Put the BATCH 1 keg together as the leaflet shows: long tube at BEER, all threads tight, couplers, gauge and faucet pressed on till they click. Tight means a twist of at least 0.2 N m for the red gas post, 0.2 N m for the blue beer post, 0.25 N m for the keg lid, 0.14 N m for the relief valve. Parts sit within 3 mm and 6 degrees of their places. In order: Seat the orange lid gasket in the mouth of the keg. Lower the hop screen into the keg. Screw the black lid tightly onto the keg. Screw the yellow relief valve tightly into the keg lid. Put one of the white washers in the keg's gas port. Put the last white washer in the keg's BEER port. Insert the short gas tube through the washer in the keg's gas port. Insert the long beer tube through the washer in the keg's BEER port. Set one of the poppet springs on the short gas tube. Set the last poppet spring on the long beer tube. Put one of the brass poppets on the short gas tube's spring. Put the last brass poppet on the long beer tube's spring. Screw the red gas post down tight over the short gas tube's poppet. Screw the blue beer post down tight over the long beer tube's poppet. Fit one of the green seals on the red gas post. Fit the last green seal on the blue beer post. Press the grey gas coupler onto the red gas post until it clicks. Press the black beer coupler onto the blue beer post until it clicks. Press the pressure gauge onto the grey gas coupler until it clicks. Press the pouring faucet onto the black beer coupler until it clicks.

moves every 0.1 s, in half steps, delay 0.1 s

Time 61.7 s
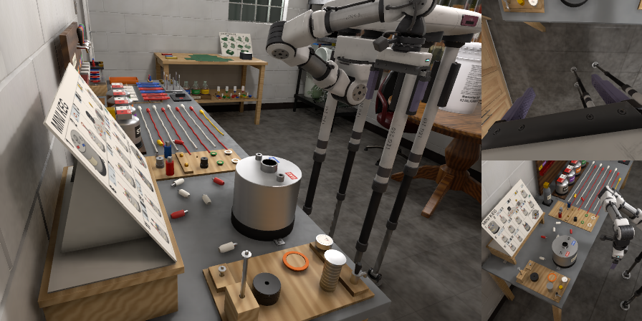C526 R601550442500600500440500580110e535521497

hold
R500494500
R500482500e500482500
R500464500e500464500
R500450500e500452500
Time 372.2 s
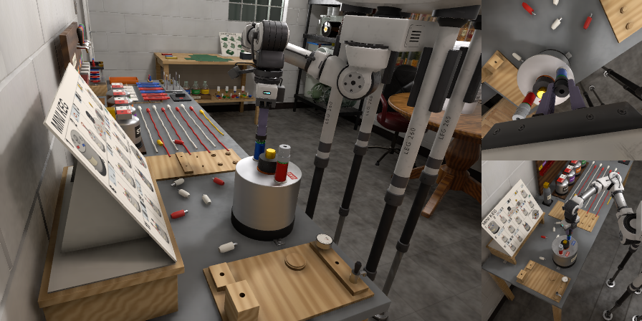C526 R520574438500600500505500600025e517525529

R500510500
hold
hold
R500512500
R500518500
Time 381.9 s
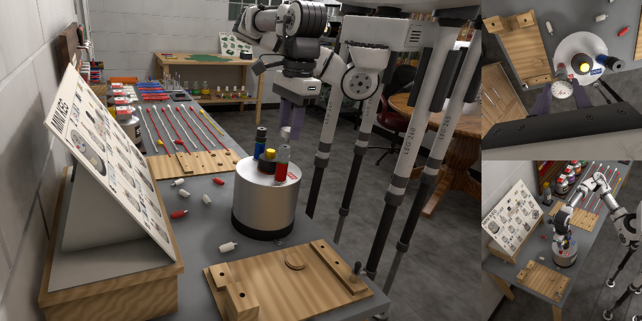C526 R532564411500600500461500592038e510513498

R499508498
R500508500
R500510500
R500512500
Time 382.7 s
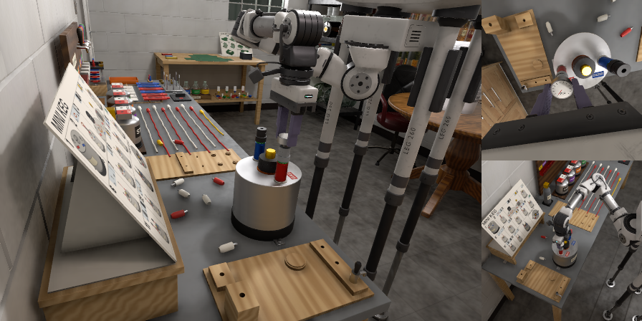C526 R532568410500600500460501592038e509516498

hold
hold
R500512500
R500520500
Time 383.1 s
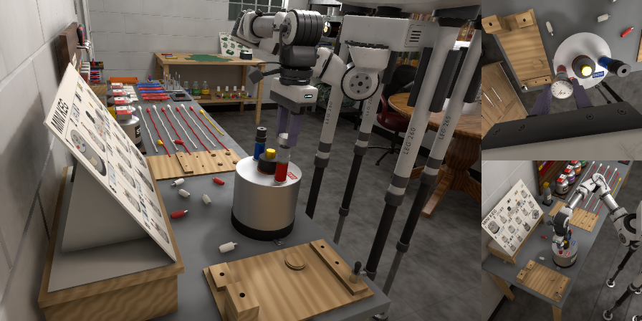C526 R532568410500600500460500592038e509516498

R500526500
R500530500
R500530500
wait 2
R500522500
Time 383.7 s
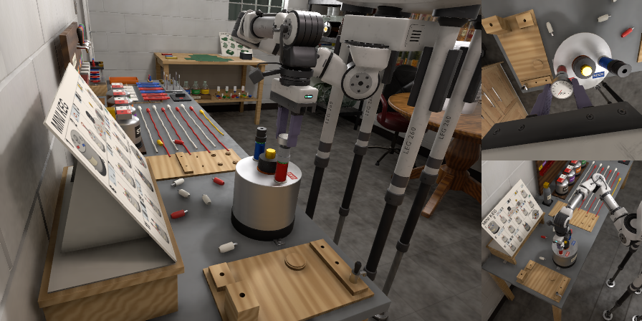C526 R532568410500600499460501592038e509516498

R500512500
R500504500
R500496500
R500494500
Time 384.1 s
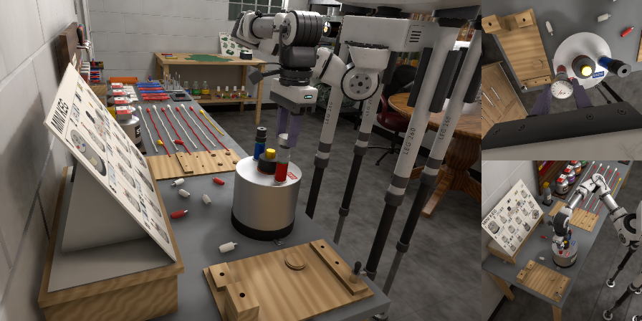C526 R532568410500600500460500592038e509516498

hold
hold
R500494500500500500511
hold
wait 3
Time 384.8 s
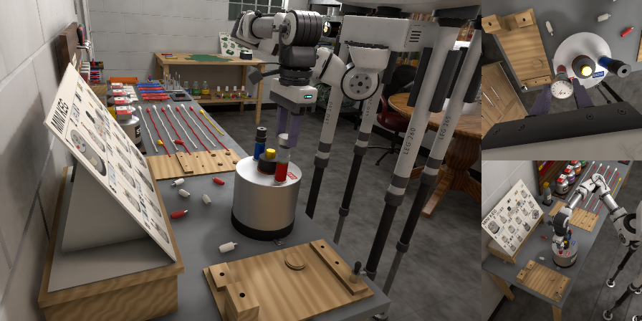C526 R532567410500600500460500592049e509516498

hold
hold
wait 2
Re505484503
Re512468505
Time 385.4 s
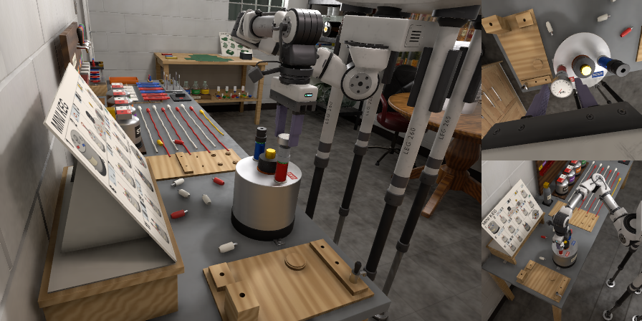C526 R532567410500600500460500592049e509516498

Re512468505
hold
hold
R500502500
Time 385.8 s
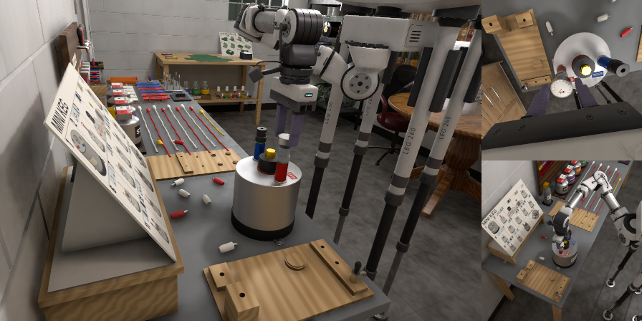C526 R532567410500600500460500592049e511511499

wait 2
R500498500
R500484500e496510498
R503466497e492518491
R514454485e496504477
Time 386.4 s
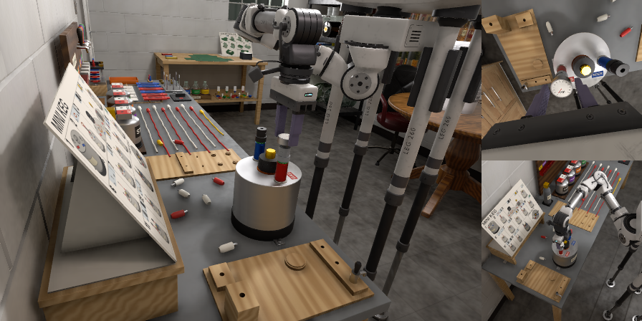C526 R532566410500600500460500592049e511512499

R526454472500500500487
R545476451
R562502434
R569530427e492522399
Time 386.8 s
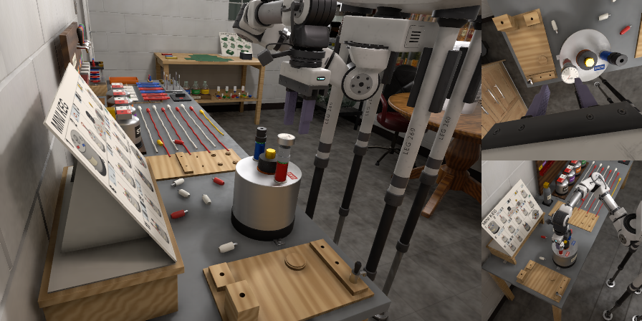C526 R537558405501600500460500592049e511510491

R569546427e492534399
R566558432
R561564436
R558572439
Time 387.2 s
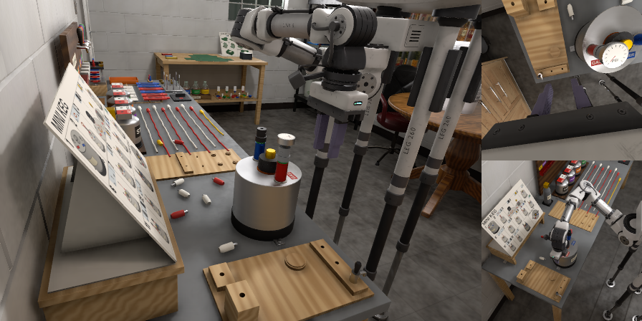C526 R551566390500600500460500592036e510515471

R554576443
R549582447
R545586451e516536433
R541592456e516538442
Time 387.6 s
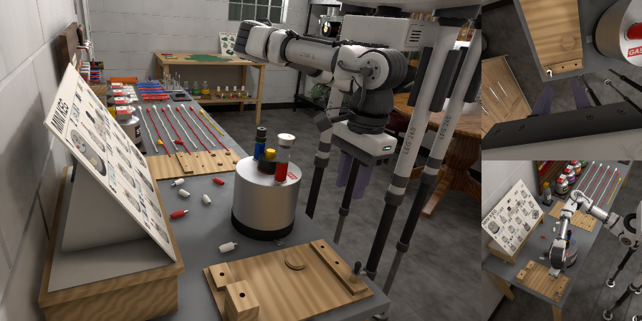C526 R563584377500600501460499592036e513523450

R537596463e515544447
R528598471499502498500e512550458
R520592480e509548468
R509572489
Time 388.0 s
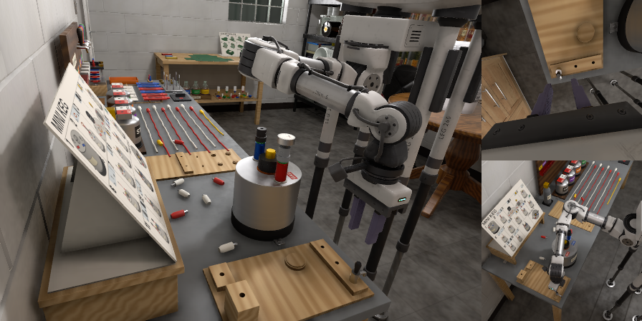C526 R569602370500600501461500592036e516530442

R505548496
R502522499
hold
R500500500
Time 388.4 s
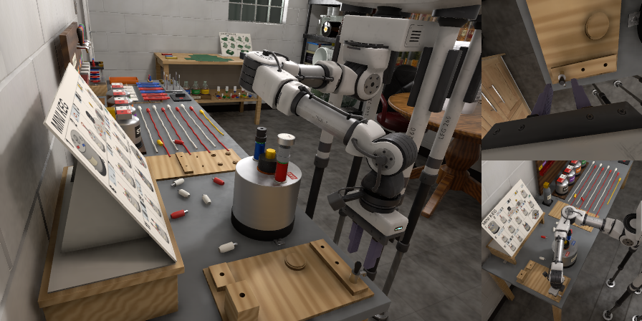C526 R571613369500600500461500592036e517536439

hold
hold
R500512500
R500526500
R500544500
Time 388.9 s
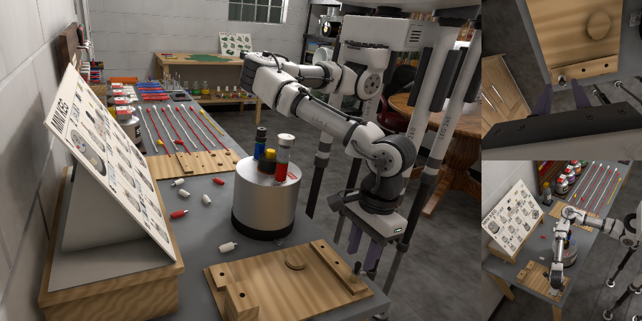C526 R571616369500600500461500592036e517538439

R500552500500500500488e500520497
R500548500
R500536500
R500524500
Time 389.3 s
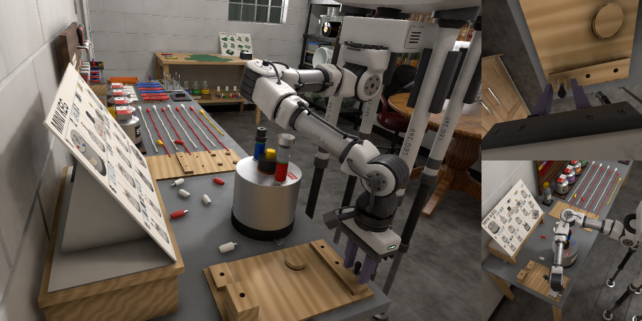C526 R571625369500600500461500592024e517542438

R500518500
R500510500
hold
hold
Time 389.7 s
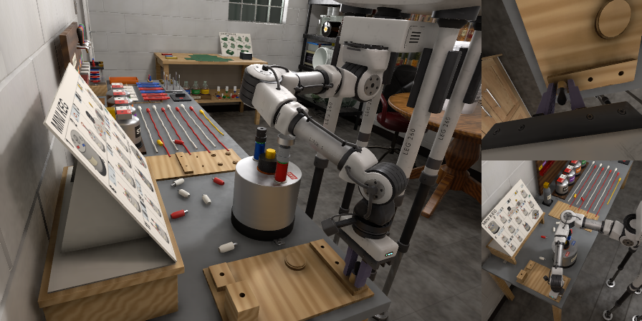C526 R571627369500600500461500592024e517544438

R500500500500500500476
hold
hold
hold
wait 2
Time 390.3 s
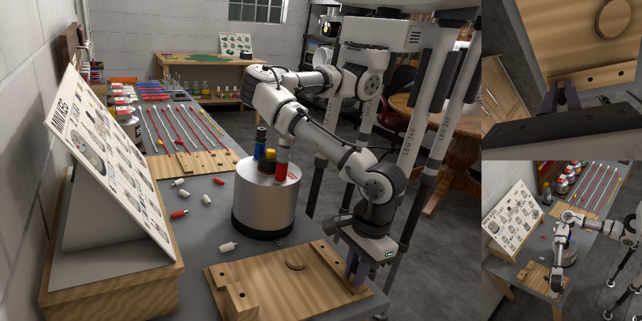C526 R571627369500600500461500592016e517544438

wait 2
R500482500
R500460500
R498432501e497458508
R497410505
R494394508
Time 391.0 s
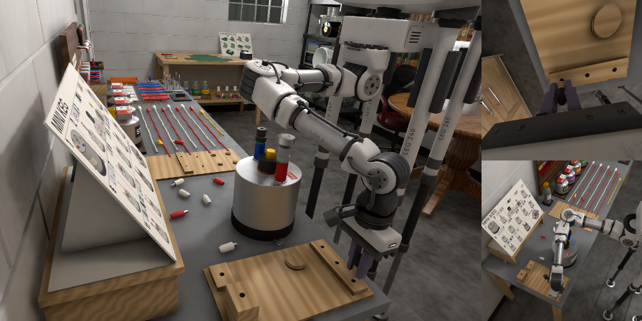C526 R571618369500600500461500592016e516537440

R491390513e494446524
R486390517e495440528
R483390523e493440538
R477394531e493446543
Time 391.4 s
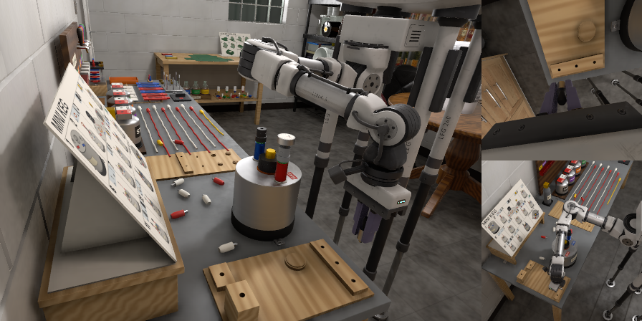C526 R569595372500600500461500592016e515525446

R472396538500500503500e489450555
R466402546e489454560
R461410555e488460569
R451420563e487468580
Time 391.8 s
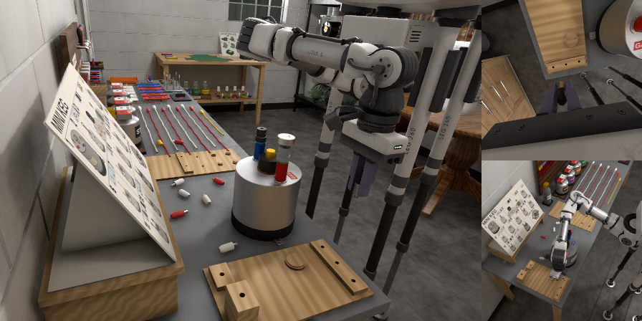C526 R563576379500600499461501592016e513518455

R447430570e487476588
R444440575e488486593
R440450581e490492599
R436464588e492504604
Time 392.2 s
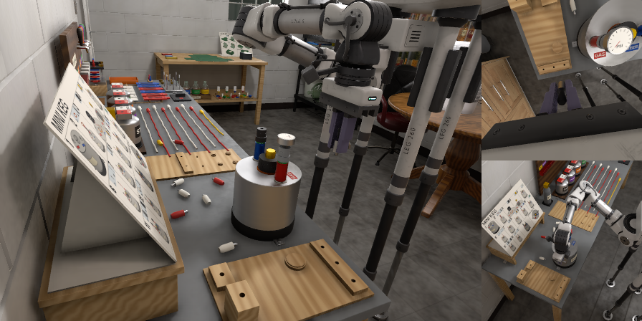C526 R553561393500600499461501592016e510512473

R433476590e495514607
R430488590e501520605
R430498590e505526607
R431508591e512530606
